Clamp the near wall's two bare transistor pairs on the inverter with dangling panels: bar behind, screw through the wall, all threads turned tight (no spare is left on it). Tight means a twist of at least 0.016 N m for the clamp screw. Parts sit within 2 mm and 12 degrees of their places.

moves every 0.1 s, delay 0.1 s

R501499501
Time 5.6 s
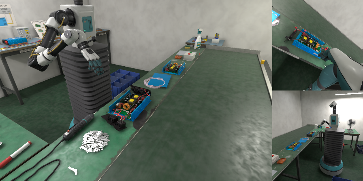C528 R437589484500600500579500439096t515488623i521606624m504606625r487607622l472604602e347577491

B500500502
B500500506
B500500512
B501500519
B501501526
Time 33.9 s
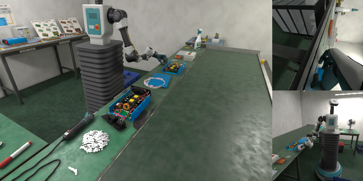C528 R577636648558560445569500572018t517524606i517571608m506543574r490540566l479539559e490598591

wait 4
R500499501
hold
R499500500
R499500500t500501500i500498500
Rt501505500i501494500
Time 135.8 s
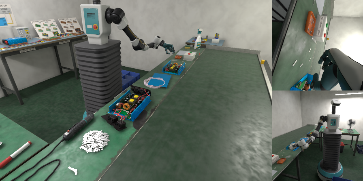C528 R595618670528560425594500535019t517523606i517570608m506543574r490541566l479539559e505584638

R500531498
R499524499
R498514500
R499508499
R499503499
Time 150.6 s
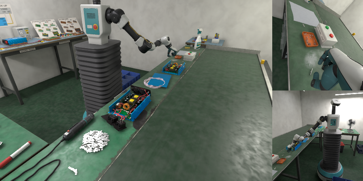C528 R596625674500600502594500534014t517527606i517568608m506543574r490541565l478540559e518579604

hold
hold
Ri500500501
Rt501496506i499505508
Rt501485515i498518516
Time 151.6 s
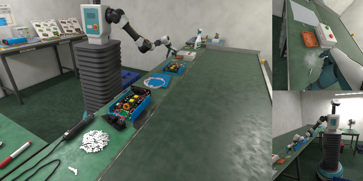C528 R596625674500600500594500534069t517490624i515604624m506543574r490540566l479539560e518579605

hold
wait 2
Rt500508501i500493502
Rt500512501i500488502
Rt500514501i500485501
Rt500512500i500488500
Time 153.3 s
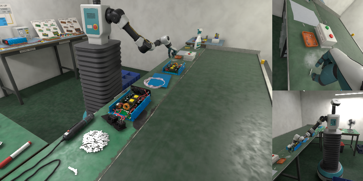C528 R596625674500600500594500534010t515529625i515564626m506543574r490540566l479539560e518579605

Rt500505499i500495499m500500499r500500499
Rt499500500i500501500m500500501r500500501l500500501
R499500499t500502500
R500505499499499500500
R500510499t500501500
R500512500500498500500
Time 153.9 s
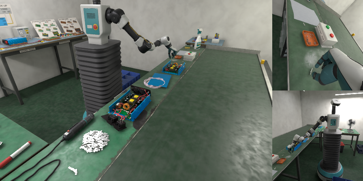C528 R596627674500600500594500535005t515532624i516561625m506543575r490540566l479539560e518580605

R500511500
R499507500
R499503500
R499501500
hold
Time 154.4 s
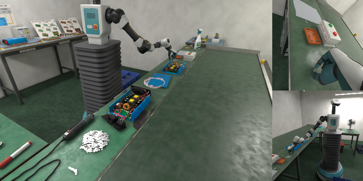C528 R597631674500600500593500537005t515532624i516561625m506543575r490540566l479539560e517581607

R499499500
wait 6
Rt500504500i500496500
hold
Rt500504500i500495500
Rt500504500i501495500
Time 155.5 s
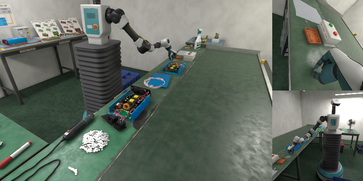C528 R597632674500600500593500536000t515535624i516558626m506543575r490540566l479539560e516581607

Rt500499500i501495500
Rt500502499i500497499l500500499
Rt500504499i500496498m500500497r500500498l500500498
Rr500500497l501500497
Rm500500497r500500497
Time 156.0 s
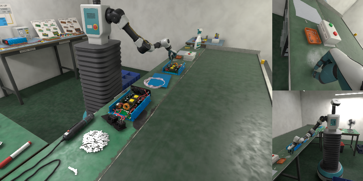C528 R597632674500600500593500536000t515535624i516555626m506543574r490540566l478539559e516581607

Rm500500497r500500497l501501498
Rm500500497l500501498
Rr500501498
hold
hold
R499493499
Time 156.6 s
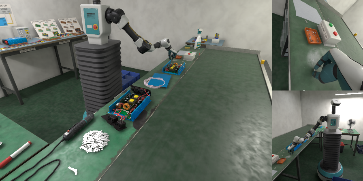C528 R597632674500600500593500536000t515535625i516555626m506543569r490541561l479540555e516581607

R499488499
R499485500
R498486500
R498486500
R499487500
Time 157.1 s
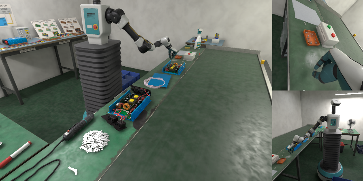C528 R597627674500600500593500536000t515535625i516555626m506543569r490541561l479540555e518580606

R499491500
R499495500
hold
hold
R502484500499508501500
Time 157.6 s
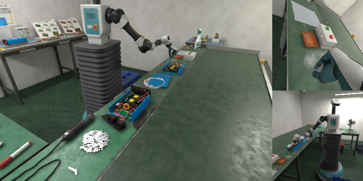C528 R597624674500600500593500536000t515535625i516555626m506543569r490541561l479540555e519579605

R506471500499515501500
R507462501499519501500
R505464501499519502500
R503466502499519502500
R502471503498519502500
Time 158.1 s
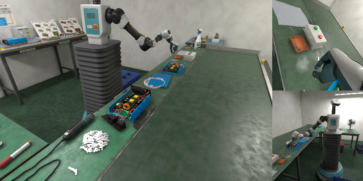C528 R600611674497600499599503511000t515535625i516555625m506543569r490541561l479540555e521577612

R501481503498519501500
R500491503498519500500
R498498504499519500500
R496499505499519500500
R494498505498519500500
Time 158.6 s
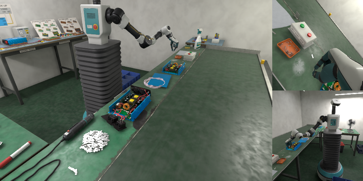C528 R600605676495600498597504477000t515535625i516555625m506543569r490541561l479540555e521575627

R493498505498519500500
R492498506498519499500
R491497507498518498500
R490489508498518498500
R490481507498517498500
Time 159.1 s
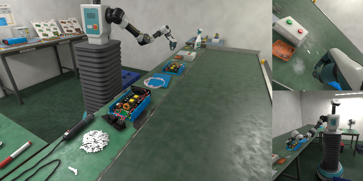C528 R597605679496600497585502447000t515535625i516555625m506543569r490541561l479540555e517572640

R493484504498511499500
R496492501
hold
hold
hold
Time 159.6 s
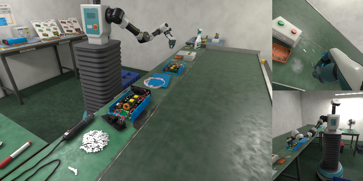C528 R595600681496600495577500437000t515535625i516555625m506543569r490541561l479540555e517568647

hold
R498498500 B500500498
B500501493
B499501486
B499502479
B499503472
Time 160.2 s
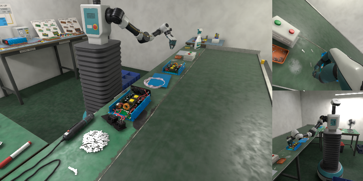C528 R596600677496600495576500435000t515535625i516555625m506543569r490541561l479540555e517569645

B498503465
B497504458
B498505452
R498497499500500499500 B498505446
B497506441
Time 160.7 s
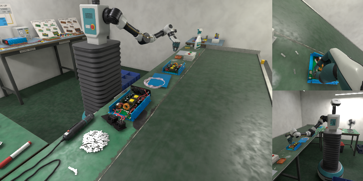C528 R599600651495600496566500425000t515535625i516555625m506543569r490541561l479540555e517569630

B497506436
B497507431
B496507427
B496507424
B496508421
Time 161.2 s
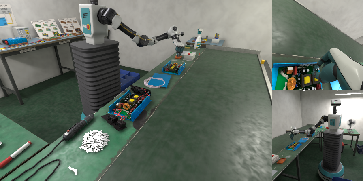C528 R597600605495600497545500411000t515535625i516555625m506543569r490541561l479540555e511569605

B496508420
B497508417
B497508416
B496508418
B496508419
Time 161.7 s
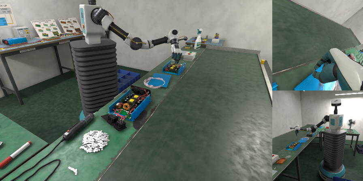C528 R578600550495600499515500401000t515535625i516555625m506543569r490541561l479540555e497569577

B496508420
B496508420
B497507424
B497507428
B497507431
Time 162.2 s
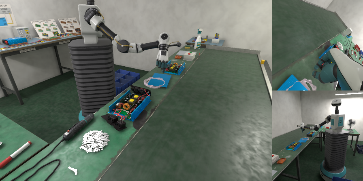C528 R544600505495600501485500401000t515535625i516555625m506543569r490541561l479540555e475569556

R499498501 B497507435
B497506440
B497505445
B498504451
B498504457
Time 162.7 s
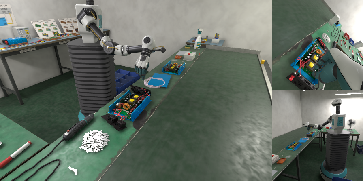C528 R508600478495600502461500408000t515535625i516555625m506543569r490541561l479540555e453569544

B498504463
B498503471
B499502477
B500501485
B500501492
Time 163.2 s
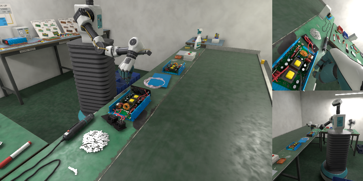C528 R486600468495600502450500414000t515535625i516555625m506543569r490541561l479540555e441569540

hold
hold
hold
hold
R498507501
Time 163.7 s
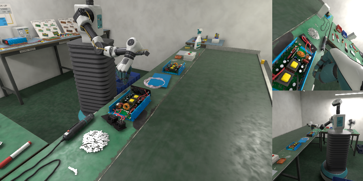C528 R484600467495600502448500414000t515535625i516555625m506543569r490541561l479540555e439569539

R497516501
R496522502
R496521502
R496521501500501499500
R496521501
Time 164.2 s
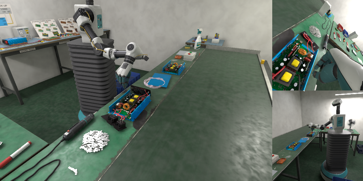C528 R483608467495600503448500414000t515535625i516555625m506543569r490541561l479540555e438571540

R496521501
R497520502
R498514502
R498507502
R499502501
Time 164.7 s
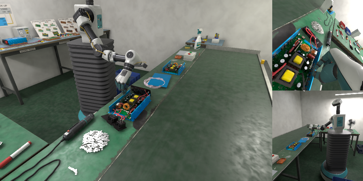C528 R482619467496600503448500415000t515535625i516555625m506543569r490541561l479540555e436573542

R499502501
R499502501
R499502501
R499502501
R499501501
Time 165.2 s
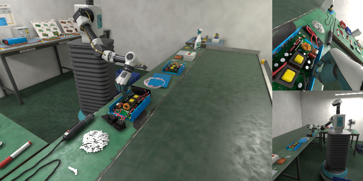C528 R482621466496600503448500415000t515535625i516555625m506543569r490541561l479540555e436574542

R499500502
hold
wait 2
R499498501
R499500501
R499501501500501500500
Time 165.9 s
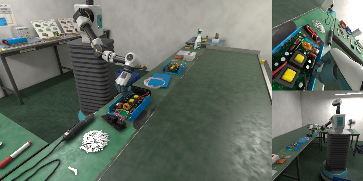C528 R482622467496600503448500415000t515535625i516555625m506543569r490541561l479540555e436574542

R499501501
R500500501
R499500501
R499500501
R498500501
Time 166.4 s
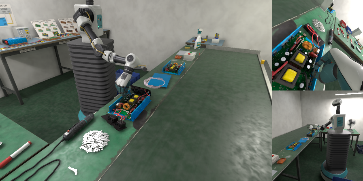C528 R482624466496600503447500415000t515535625i516555625m506543569r490541561l479540555e437573542

R499500501
R499500502
R499500502
hold
R499499501
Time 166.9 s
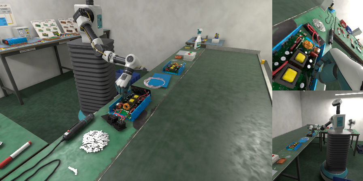C528 R481625467496600503447500415000t515535625i516555625m506543569r490541561l479540555e437574542

R499500501
hold
R499499502
R499499502
R499500502
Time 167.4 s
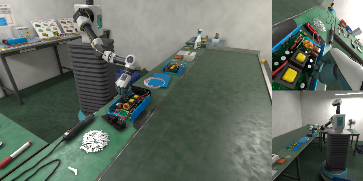C528 R481626467496600503447500415000t515535625i516555625m506543569r490541561l479540555e437574542

R499500501
hold
R499499501
R499499501
R499500501
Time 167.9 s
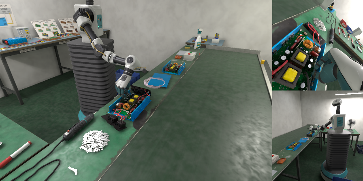C528 R481626467496600503447500415000t515535625i516555625m506543569r490541561l479540555e437574543

hold
hold
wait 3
R499499502
hold
hold
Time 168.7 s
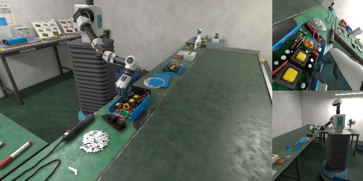C528 R481627467496600503447500415000t515535625i516555625m506543569r490541561l479540555e437574543

hold
R499498502
Rt501503499i500499499m500500502r500500502l500500502
Rt501501500i500502500m500500504r500498503
Rt500500499i499503500m500500505r500498503
Ri500503500m500500502r500500502l500500502
Rt500499500m500500501r500500502
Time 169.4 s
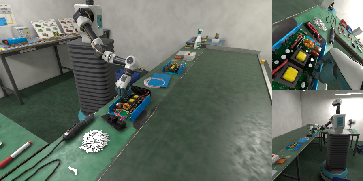C528 R481627467496600503447500415000t515536624i516557625m506543573r490539564l478540557e437574543

R499496501m500500501r500501501
R499492501r500500501l500499501
R499490501
R499489501i500499500
R499486501l501500500
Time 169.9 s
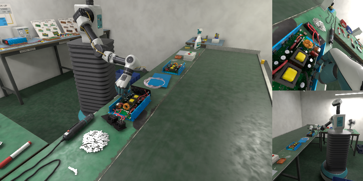C528 R481626467496600503447500415002t515535624i516559625m506543575r490540566l478539559e437574543

R499481501
R499477502
R500475502
R500480502
hold
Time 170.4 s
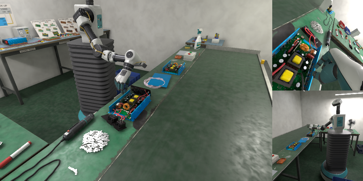C528 R481617467496600503447500415001t515535624i516558625m506543575r490540566l479539559e436574541

R499496501
hold
hold
Rt500499500i499503501
Rt499489502i498514503
Rt499473502i498531502
